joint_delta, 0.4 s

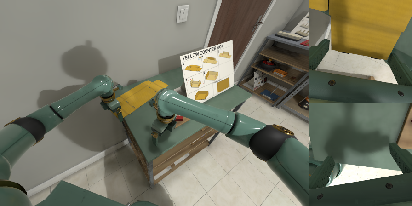R joints 72 2 -84 84 105 -113 50, 415 59 47, -5 1 -100, 92 -38 -5, 103. L joints 42 47 -39 91 95 -116 36, 484 350 8, -1 -1 -100, -48 -88 1, 110. Torso joints 325. Base. Head 16 47. Camera 148 22 540, 65 19 -73, 28 -96 0

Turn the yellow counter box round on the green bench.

L499501500503498502500485 B500500500 E500500
